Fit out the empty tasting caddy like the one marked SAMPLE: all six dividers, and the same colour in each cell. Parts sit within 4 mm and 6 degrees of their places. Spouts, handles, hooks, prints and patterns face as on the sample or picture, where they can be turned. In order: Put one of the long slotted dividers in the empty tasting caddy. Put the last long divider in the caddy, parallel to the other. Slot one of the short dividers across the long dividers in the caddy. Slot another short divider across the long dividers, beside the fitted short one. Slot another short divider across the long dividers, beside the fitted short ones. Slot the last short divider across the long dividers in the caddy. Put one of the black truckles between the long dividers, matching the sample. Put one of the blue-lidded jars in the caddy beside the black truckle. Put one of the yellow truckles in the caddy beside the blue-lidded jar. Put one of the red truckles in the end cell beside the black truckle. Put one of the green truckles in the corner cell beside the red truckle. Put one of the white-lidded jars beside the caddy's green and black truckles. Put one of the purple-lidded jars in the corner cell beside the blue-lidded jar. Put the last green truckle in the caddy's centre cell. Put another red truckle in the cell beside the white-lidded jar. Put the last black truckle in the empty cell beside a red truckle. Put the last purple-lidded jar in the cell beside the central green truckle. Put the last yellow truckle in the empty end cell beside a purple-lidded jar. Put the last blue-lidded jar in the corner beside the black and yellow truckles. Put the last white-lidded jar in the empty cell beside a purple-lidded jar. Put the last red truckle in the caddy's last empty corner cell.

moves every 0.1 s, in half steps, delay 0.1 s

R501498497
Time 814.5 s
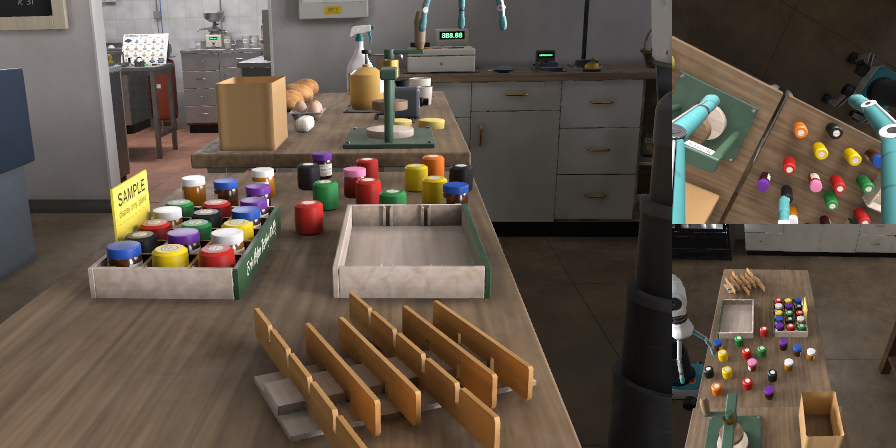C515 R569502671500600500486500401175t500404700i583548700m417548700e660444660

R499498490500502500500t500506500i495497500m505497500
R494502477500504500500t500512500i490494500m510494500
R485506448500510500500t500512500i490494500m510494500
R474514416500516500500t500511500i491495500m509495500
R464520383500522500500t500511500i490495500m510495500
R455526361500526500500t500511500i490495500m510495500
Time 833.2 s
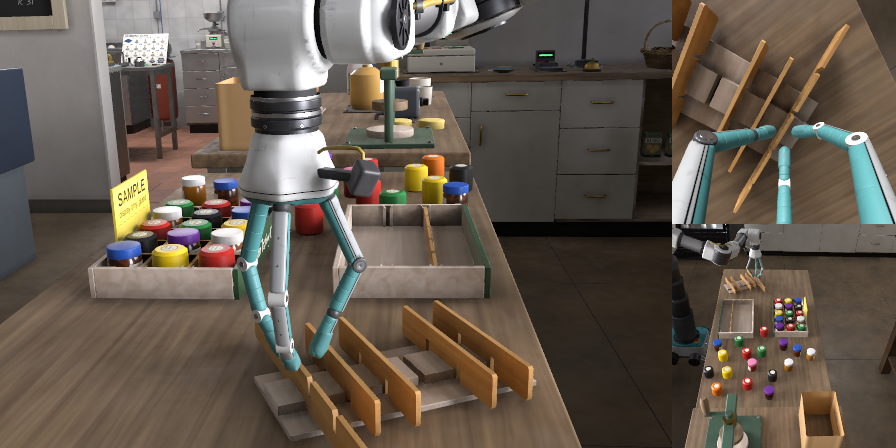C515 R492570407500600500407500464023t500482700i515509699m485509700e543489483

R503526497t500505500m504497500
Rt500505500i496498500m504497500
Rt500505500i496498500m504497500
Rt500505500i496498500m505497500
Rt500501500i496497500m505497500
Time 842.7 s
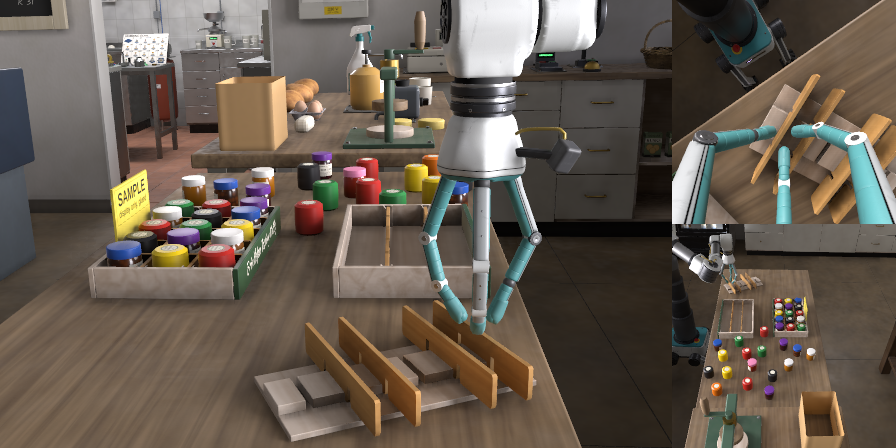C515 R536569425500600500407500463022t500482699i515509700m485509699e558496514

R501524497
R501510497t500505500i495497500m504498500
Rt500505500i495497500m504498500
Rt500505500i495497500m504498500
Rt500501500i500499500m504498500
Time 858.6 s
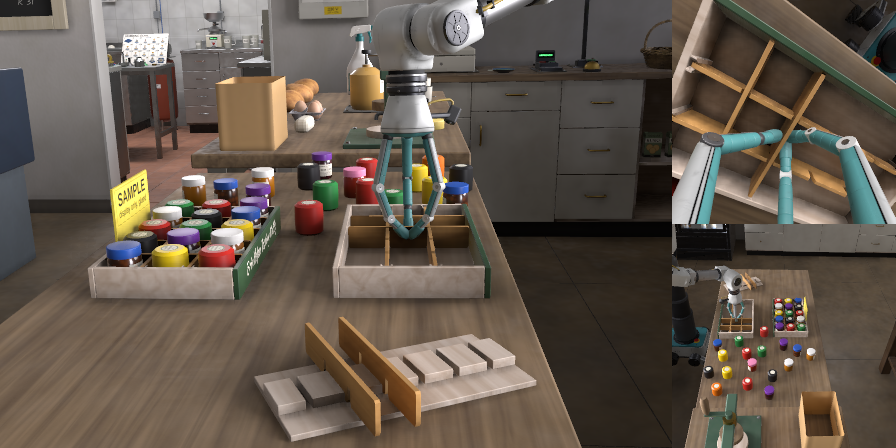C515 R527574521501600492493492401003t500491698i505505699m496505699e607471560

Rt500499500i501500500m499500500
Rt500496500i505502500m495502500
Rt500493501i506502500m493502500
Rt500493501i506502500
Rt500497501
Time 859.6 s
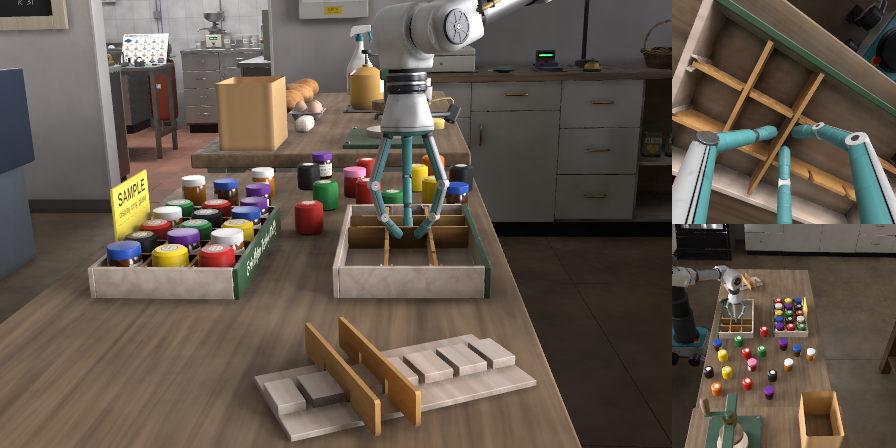C515 R527573521501600492493492401022t500483700i515509699m485509699e607471560

R501458496500502500500
R499438485499504498500
R498422467501510497500
R492422431501520497500
R485436391503532497500
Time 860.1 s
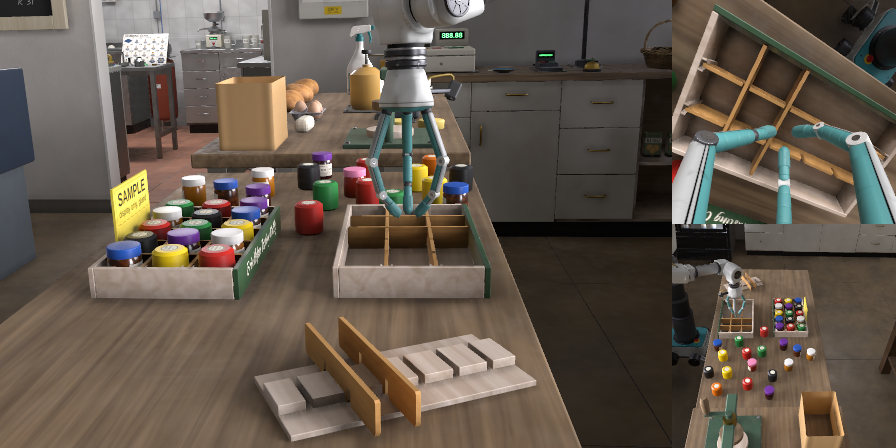C515 R526563518501600492490492401023t500482700i515509699m485509699e608469561

R481460359503540497500
R476478344503546497500e405522460
R475490335503548497500e395526450
R475496334503550497500e390528439
R476498331504550499500
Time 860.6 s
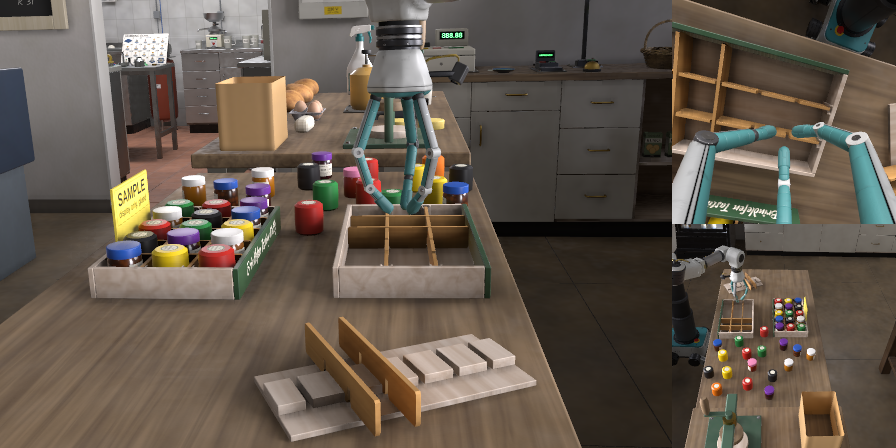C515 R522557491501600494463495407023t500482700i515509699m485509699e593471555

R476498331504552499500
R476500331504552499500
R477502333504552499500
R477506333504550499500e399534390
R476510331502550499500e404532382
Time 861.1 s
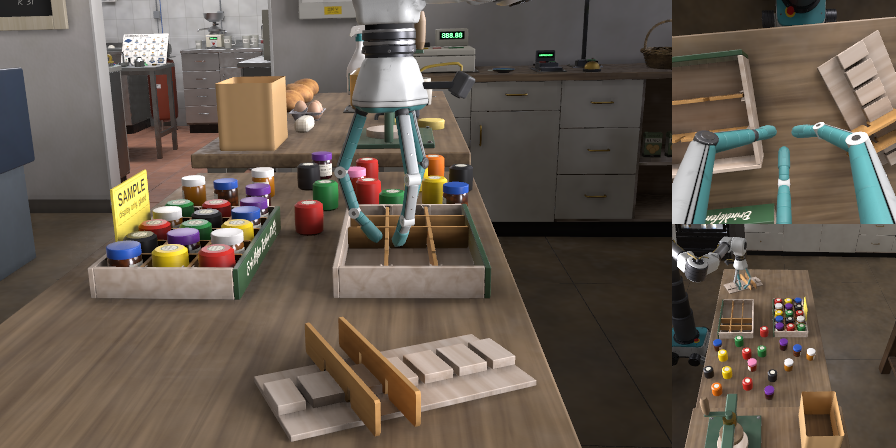C515 R517557458501600497433498426023t500482700i515509699m485509699e570479538

R477514333503550501500
R475518335503550501500
R479524347503546501500
R482526363503542501500
R486524393503532501500
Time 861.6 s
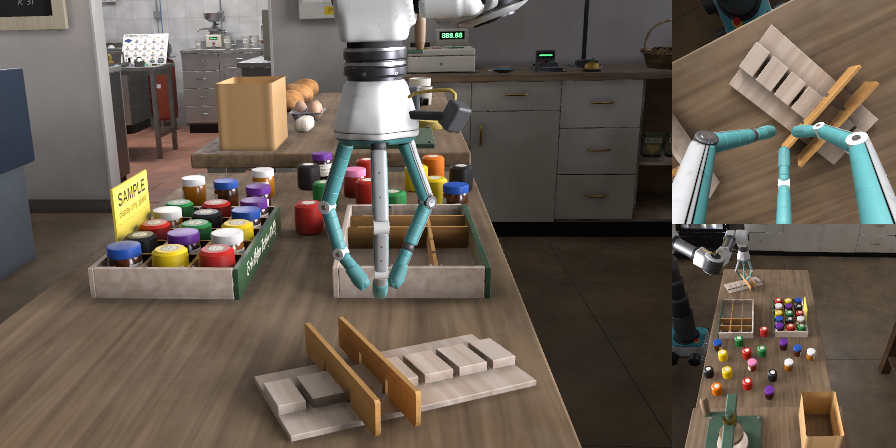C515 R511561427501600499412500452023t500482700i515509699m485509699e552485512

R490520425501524502500
R495512458
hold
R501500491500502500500
hold
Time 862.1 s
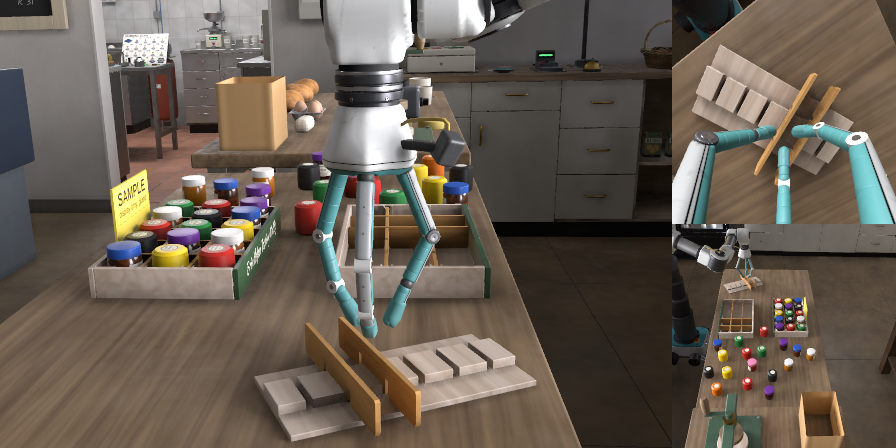C515 R509564415500600500407500464023t500482700i515509699m485509699e548490499

hold
hold
R501516497
R503532497501498502500e504510499
R503550497e506516498
R501552497t500503500i498498500m502499500
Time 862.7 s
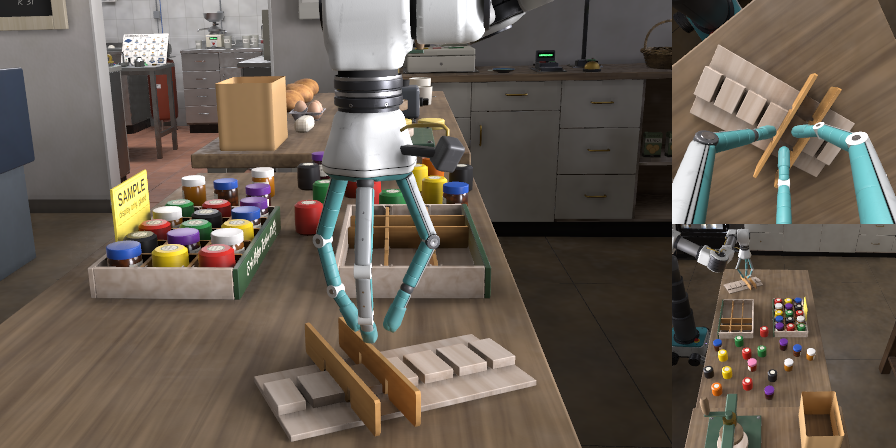C515 R510566415500600500407500464023t500482700i515509699m485509699e548491498

R502540499t500506500i496497500m504497500
R501524497
Rt500506500i496498500m504498500
Rt500506500i496498500m504498500
Rt500506500i496498500m504498500
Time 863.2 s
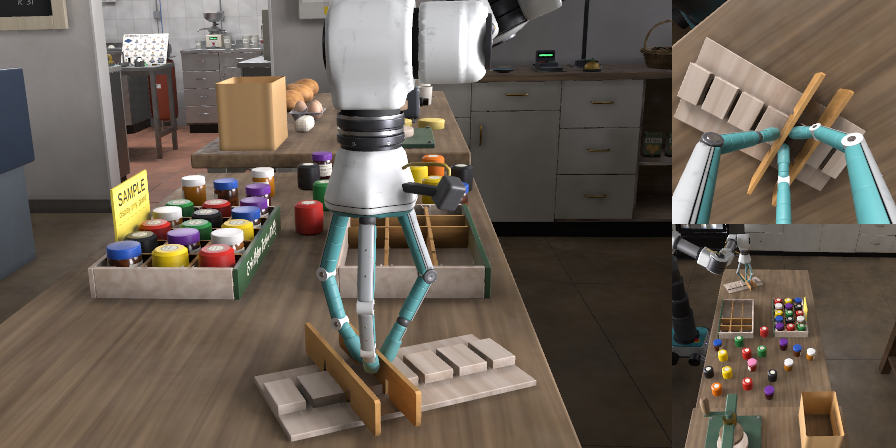C515 R510574414500600500407500463012t500489700i511506699m489506699e549493497

Rt500500499i496497500m500499500
Ri496497500
Ri495496499
R502496499t500502499i499498499m502499499
R502484499t500517494i482489491m520489491
